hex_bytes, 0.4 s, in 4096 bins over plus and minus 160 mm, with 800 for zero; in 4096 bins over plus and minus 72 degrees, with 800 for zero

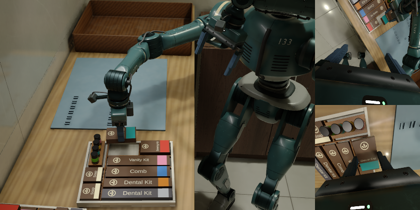R -126 868 954, 0 100 1, -6 -1 100, 57. L 164 607 979, -32 95 -6, -66 -17 73, 110. Base. Camera 956, 0 62 78, 100 0 0

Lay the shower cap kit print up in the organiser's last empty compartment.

7D87339008077FD84480E800800800800800800000800800800
